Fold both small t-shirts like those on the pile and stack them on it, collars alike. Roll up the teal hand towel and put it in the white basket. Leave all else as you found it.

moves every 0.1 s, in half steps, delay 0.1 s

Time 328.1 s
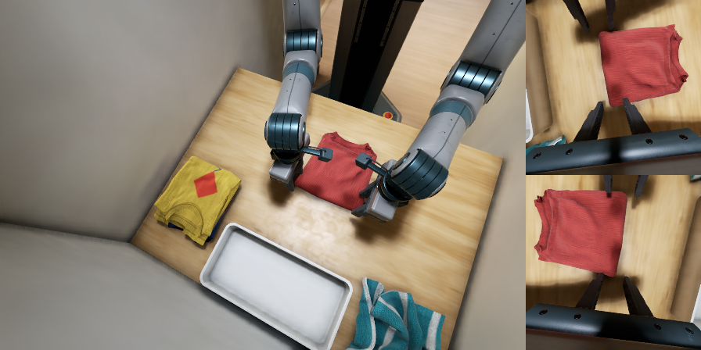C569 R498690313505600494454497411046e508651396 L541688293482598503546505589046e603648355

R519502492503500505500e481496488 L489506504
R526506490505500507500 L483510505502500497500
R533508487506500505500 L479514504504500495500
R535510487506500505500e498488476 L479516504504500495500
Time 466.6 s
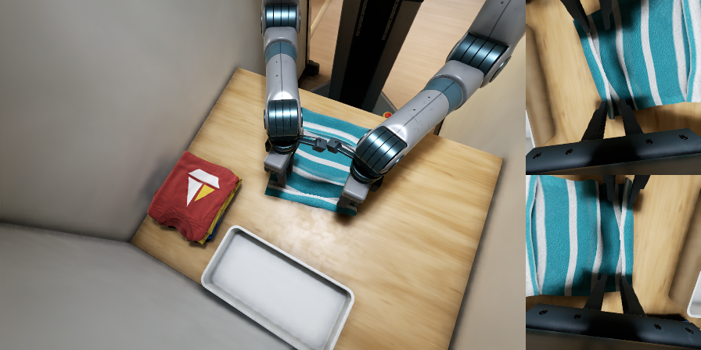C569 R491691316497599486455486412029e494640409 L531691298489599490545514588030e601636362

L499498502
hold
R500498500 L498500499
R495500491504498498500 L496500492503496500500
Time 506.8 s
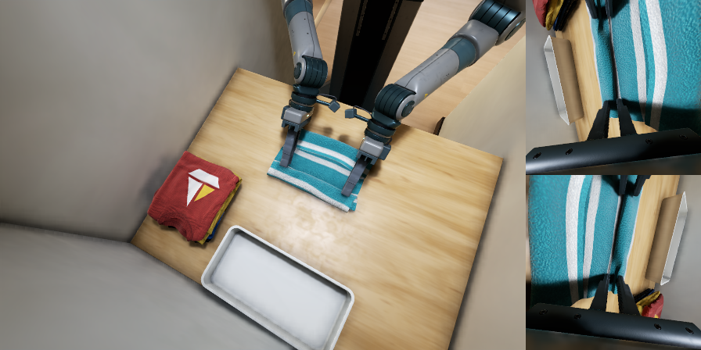C569 R492695328471570435468429437018e504644456 L534695304463570439532571562017e626645397

R507476511519500489500 L506476512519500489500
R503478505524500488504 L504478508524500488504
R500482497530500485500 L498480499530500485500
R494484488534500483505 L495486491534500483504
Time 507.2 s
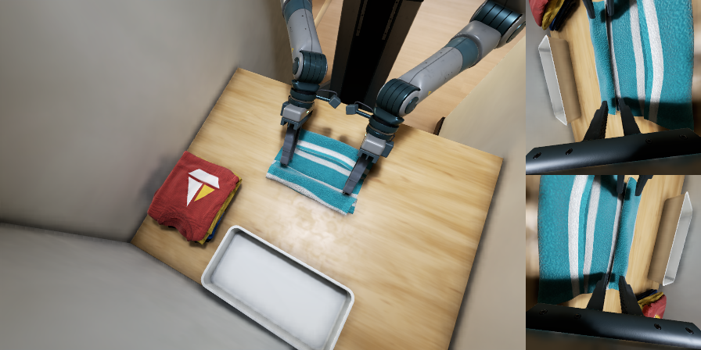C569 R493692329474577441465436432025e503644453 L535692306466576445535564568025e625645394

R491488483539500480500 L490488484539500480500
R490490477543500478504 L488490480543500478505
R488490473543498478500 L486488479543500478500
R488490470543500478504 L484488478544500479504
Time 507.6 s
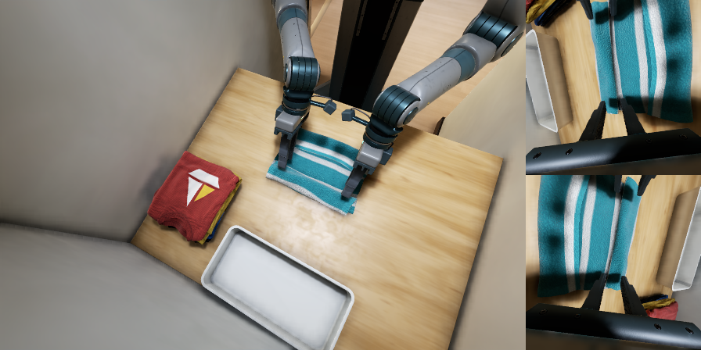C569 R491690327482588457459453422034e499645440 L534691303474588460540547579034e617643382

R489490471543500478500 L484490478543502478500
R488490473540500478500 L484490478539500480500
R492490478534500483500 L489492481534500483500
R492492484525500487500 L491492485525500487500
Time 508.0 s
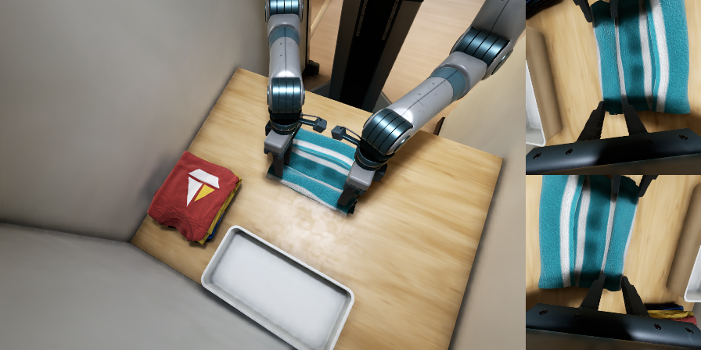C569 R489689322492597478455477414038e496643420 L531690300485597482544523587038e605639367

hold
hold
hold
hold
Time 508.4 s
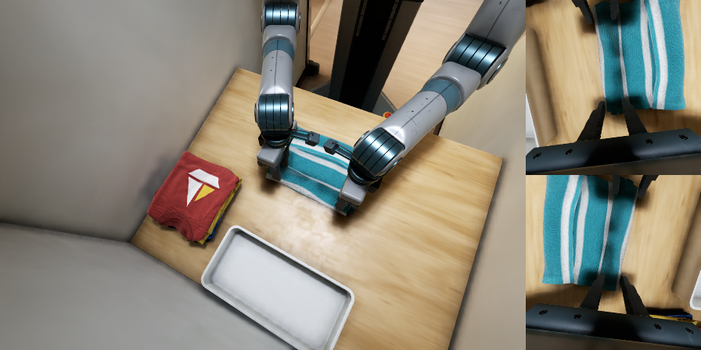C569 R488689320498599489454489412038e494641411 L530689298490599493545511588038e599635360

R500498500
hold
hold
hold
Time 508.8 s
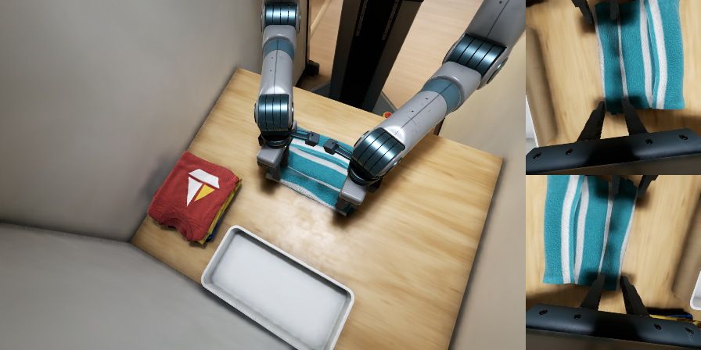C569 R488689320498599489454489412038e494641410 L530689298490599493545511588038e598635360

R498500499508500496500 L498502496508500496500
R497504495515500491500 L495504491516500492500
R491512488527500485500 L489512481527500485500
R488518483535500482500 L484516475535500482500
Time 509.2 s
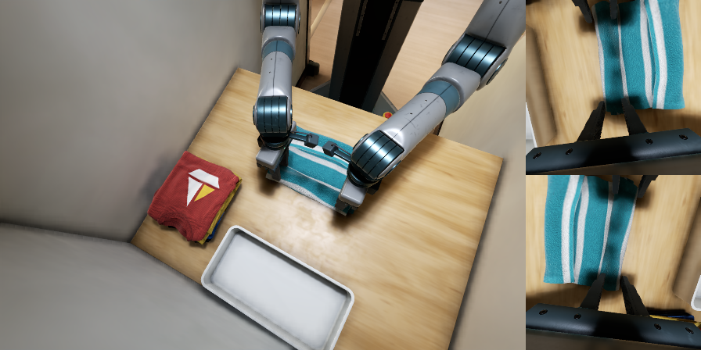C569 R488689320499600490454491412038e493640408 L530689297491599494545509589038e597634358

R488520483538500481500 L484520475536500480500
R491520485535500482500 L488520480535500482500
R496522492525500487500 L493522489525500487500
R498524499517500491500 L497524498517500491500
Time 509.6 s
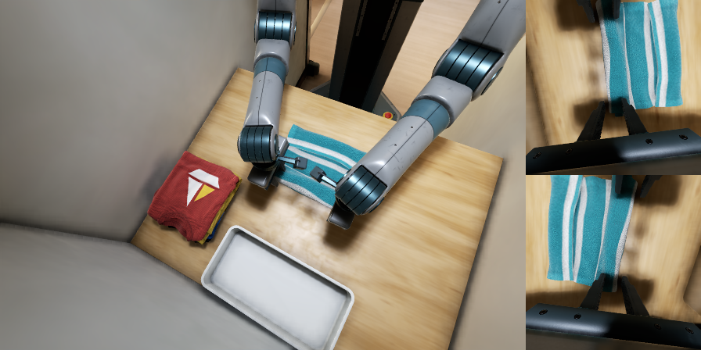C569 R486692317508599508454510412038e490634394 L528692293500599512545490588038e585624346

R500530503511500493500 L500528500511500496500
R502532504508500496500 L500532503507500498500
R502530501 L502528501504500498500
R502524501503500500493 L500524503504500498493
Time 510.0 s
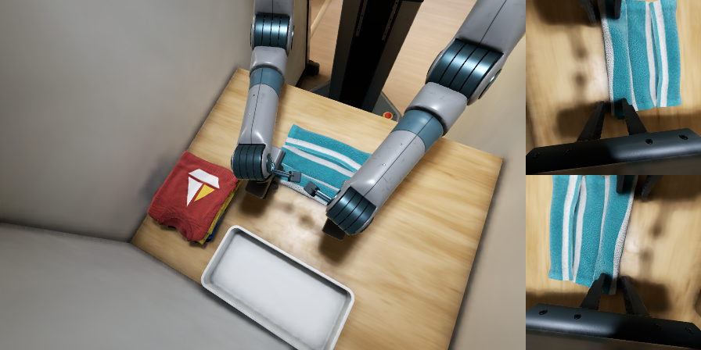C569 R486697316514597518455523413038e489631389 L527697292506597522545478587038e580617340

L503514502501500498500
R503508505500500500487 L505508507500500500488
R503504505 L507504508
R504506508500500500492 L507506508499500502493
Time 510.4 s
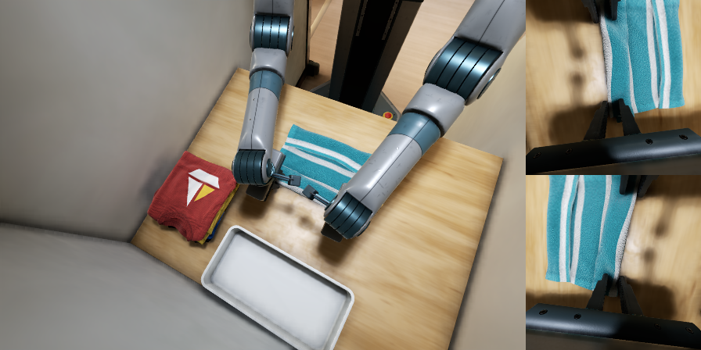C569 R486699316514597520456524414025e489630387 L527699293507597524544476586025e578615339

R505504509 L507506511500500500500
R504506511500500500492 L507506511500500500493
R506506512 L507506511
R506508512500500500492 L509506512500500500495
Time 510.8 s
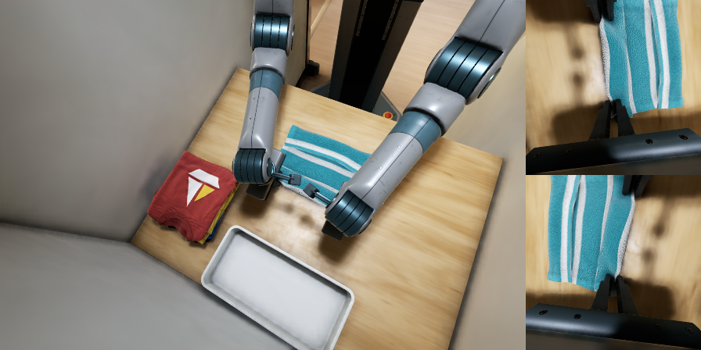C569 R486699317514597520456524414015e489631388 L527699293506597524545476586013e578617340

R507508513 L509506512
R506510515500500500494 L509506512
R506510515500500500494 L509506512
R506512515502500501495 L509508512
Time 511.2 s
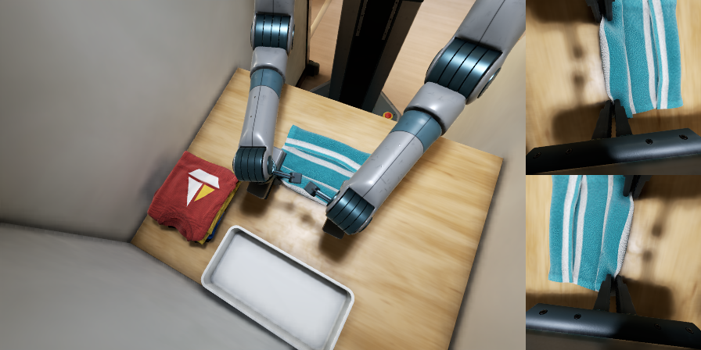C569 R487699318514597519456524414010e489631389 L528699294506597524545476586008e579618341

R505510514502500501495
R504512511502500501495
hold
R503512510
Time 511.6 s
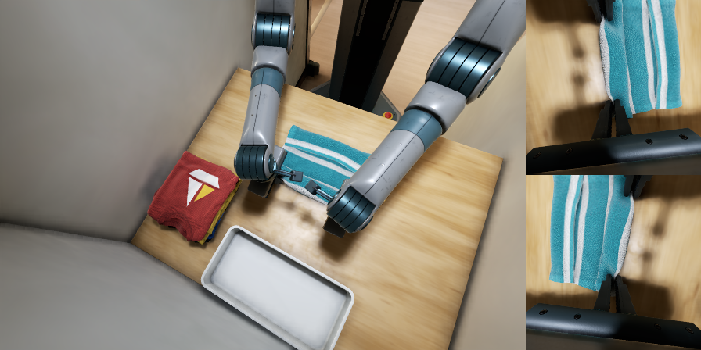C569 R487699318514597519456524414010e490632390 L528699295506597523545476586008e580619341

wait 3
R499510502500500500500 L502506501498500499500
R494508495499500502500e503498492 L498506493497500500500
R488506480495500503500e501494486 L492504478493500502500
R479504466489500507500 L483500464491500505500
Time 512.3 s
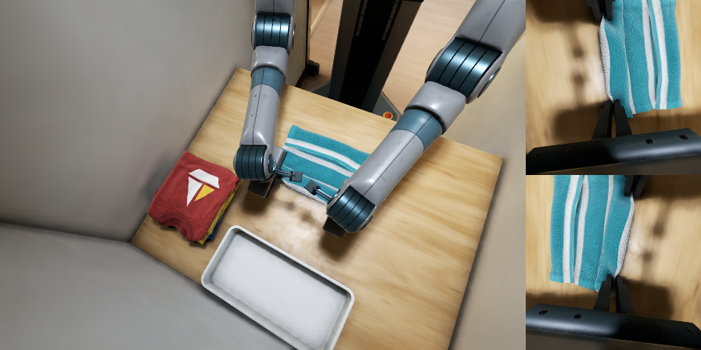C569 R487699318515597520456524414010e489632389 L528699294506597523545477586008e580618341

R471502452485500509500 L477498452487500507500
R471500449483500509500 L477496449484500508500
R473498456481500511500 L480494454481500508500
R479494466481500511500 L486492466480500510500
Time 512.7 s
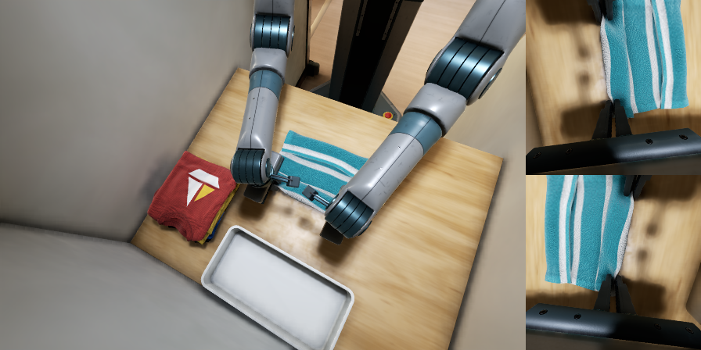C569 R483698311511598514455517412010e489630387 L524699288503598517545483588008e578616339

R488492480481500511500 L493490479480500510500
R495490493481500511500 L499488494481500511500
R501488506480500510500 L505484504481500511500
R506486512480500510500 L509482512481500511500e539548548
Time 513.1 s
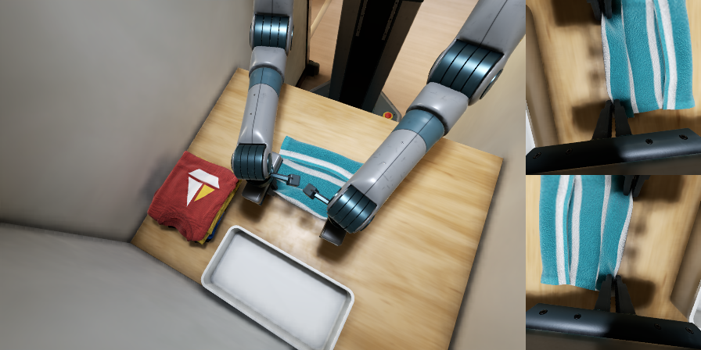C569 R481697308506600504454507411009e489631389 L523698284498600508546494589007e581619341

R506486518479500511500 L510482516480500510495e542548553
R508486519477500513500 L511482521479500511500
R510486523476500514500 L512484524476500512500
R512486524473500515500 L513486525472500513500
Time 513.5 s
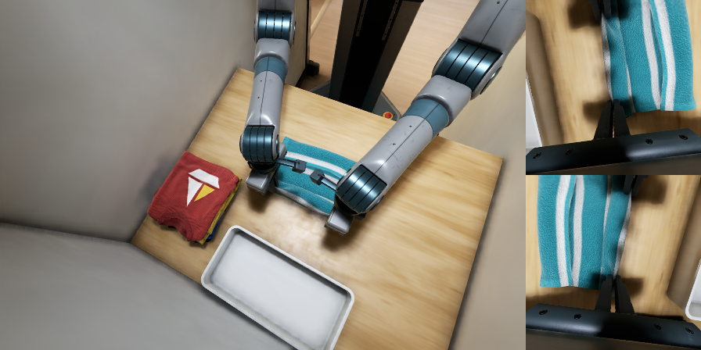C569 R482695310500600493454494411008e490636398 L524695286493600497546506589004e588627349

R515488527470500515500 L516488528469500517500
R516488528468500515500 L517490531466500517500
R518490529466500517500 L518492532465500518500
R517492531465500518500e528524603 L517494534465500518500
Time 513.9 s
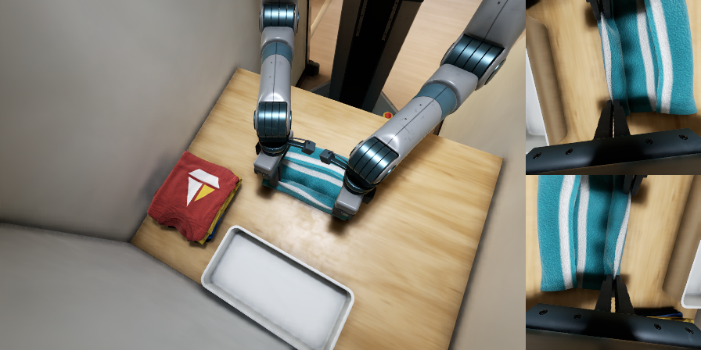C569 R484693314493597478455477414007e493641411 L526693290485597481545524586004e597635359

R517496531465500518500 L520496533465500518500
R517498531465500518500 L517498534465500518500
R515500530466500517500 L518500532466500517500
R515502530466500517500 L515502532468500518500
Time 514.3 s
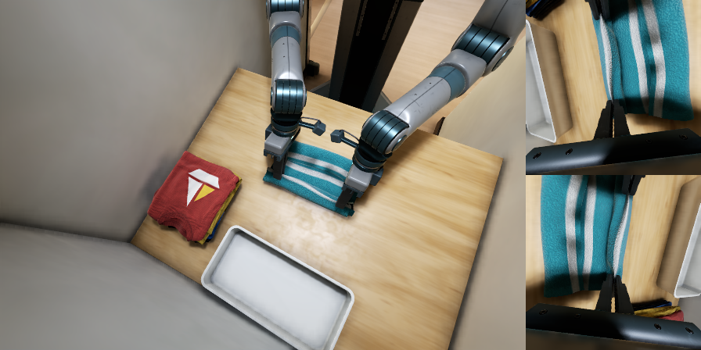C569 R486693318485592463458460419007e497644427 L529693295477591466542540581004e608641372

R513504528469500517500 L517504531469500517500
R515506527469500517500 L515506530469500517500
R513510525469500517500 L515510527469500517500
R514514524469500517500 L513514525469500517500
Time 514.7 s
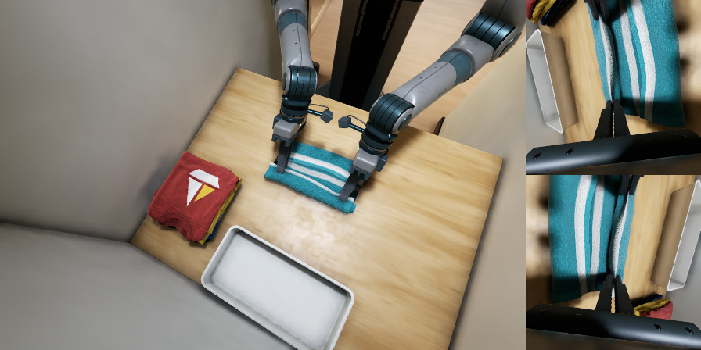C569 R489694322476581447462442428007e500645441 L531694300469581451537558572004e618644384

R510514520473500515500 L511516521473500515500
R509514517477498513500 L508514519477500510500
R507510511 L506510512485500506500
hold
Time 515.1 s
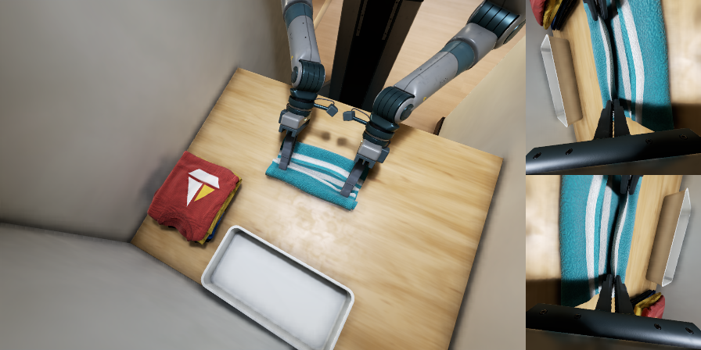C569 R490696325471571436467430436007e504644452 L533696303463571440533570563004e624645395

R503502502496500502500 L503502502496500502500
L502502501
hold
hold
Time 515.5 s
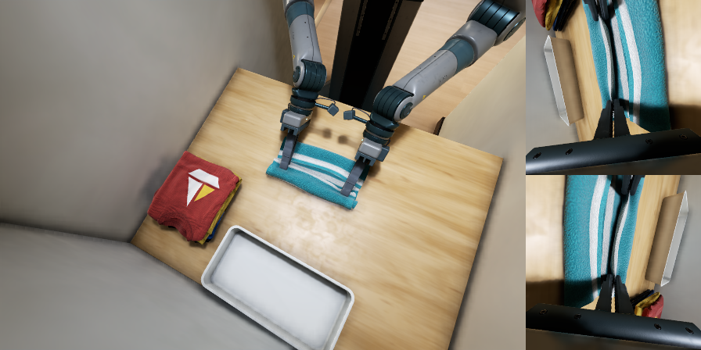C569 R491697325470570435468428438007e505644454 L533697303463569438532572562004e625645397

R501500506 L502502507
R502500507498500499505 L505502509500500500510
L504500508500500500505
R502496504500500500504 L502498504500500500505
R500494500 L500494500
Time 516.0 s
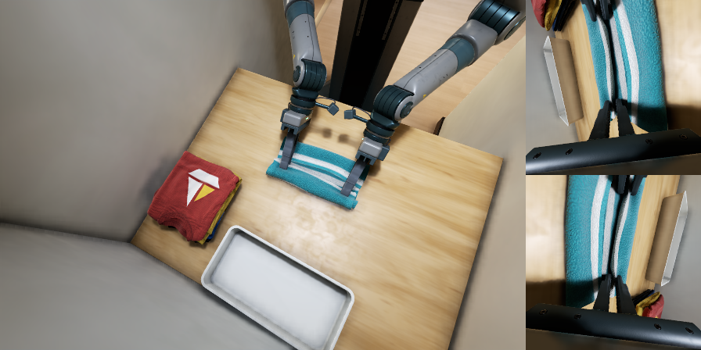C569 R491697326470569434468428438012e505644455 L534697304462569438532572562008e626645398

R500492497 L498492496500500500503
R498492496
R498492499 L498492499
R502490504501500498500 L502490504503500500500
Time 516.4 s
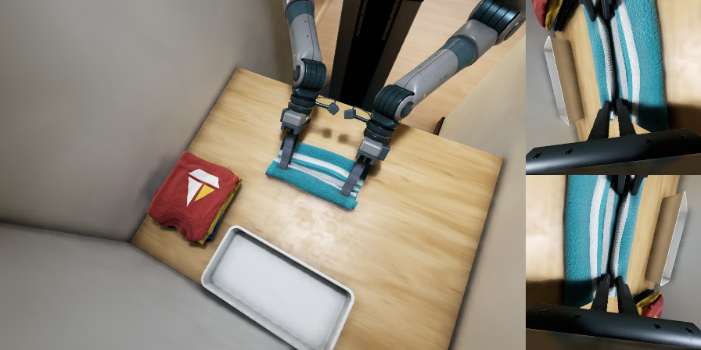C569 R491696326470570435468428438016e505644454 L533696304463569438532572562016e626645397

R504486508504500498505 L504484508504500498503
R506480512509500495500 L506480512509500495500
R507478513513500493505 L506476515513500493506
R506476512519500489500 L506476512520500490500
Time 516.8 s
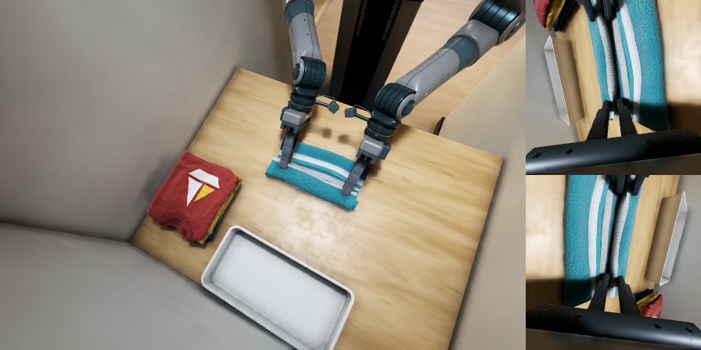C569 R491695326471571436468430437021e505644454 L534695304463571440532571563019e626645397

R505478507524500488510 L503478510524500488510
R501480498530500485500 L497480500530500485500
R501484493535500482512 L492484497535500482512e444494436
R501486486539500480500 L487486490539500480500e428490423
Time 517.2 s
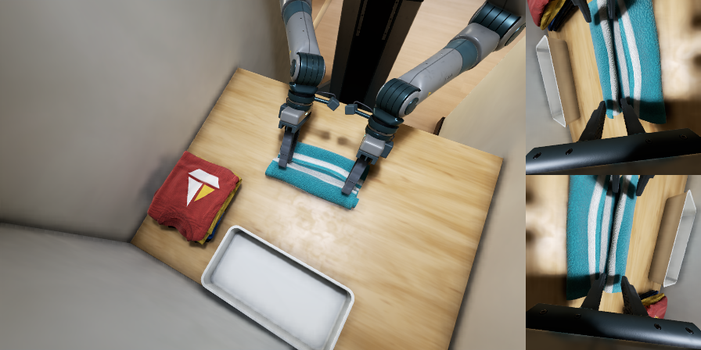C569 R492691328475579444464439429036e503645450 L534691306467579448536561571035e624645392

R499488482543500478513 L485488490543500478514
R500490480543500478500 L483488489543500478500
R500488477543500478512 L481488488543500478512
R500490477543500478500e492484374 L483490486542500479500
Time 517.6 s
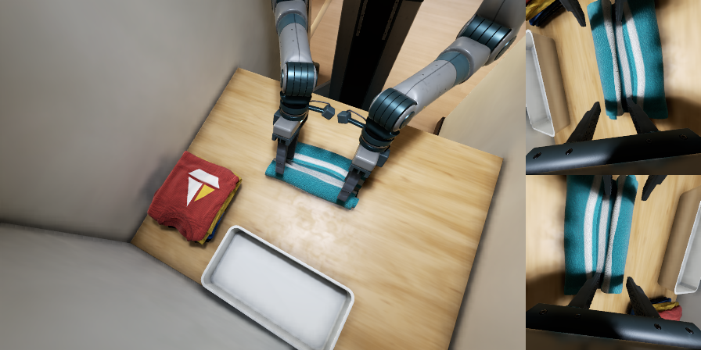C569 R491690325484591462458459419061e500645434 L532690304477591466542541581061e613643380

R500490477539500480505 L483490486539500480505
R501490483534500483500 L486492489534500483500
R501492488525500487500 L489492494525500487500
L494494498
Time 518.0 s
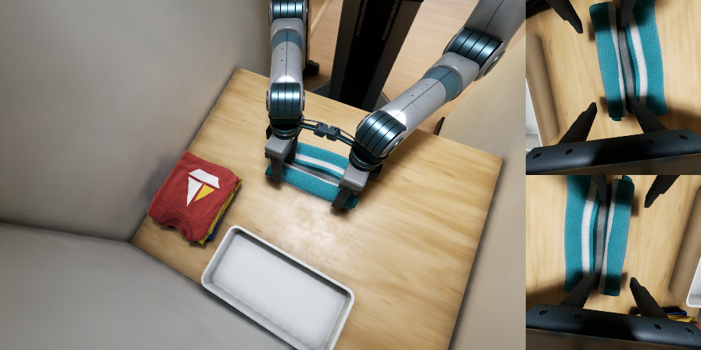C569 R491689322494598480455480413078e499642416 L530689302486598484544521587078e601638367

hold
R502496501
hold
hold
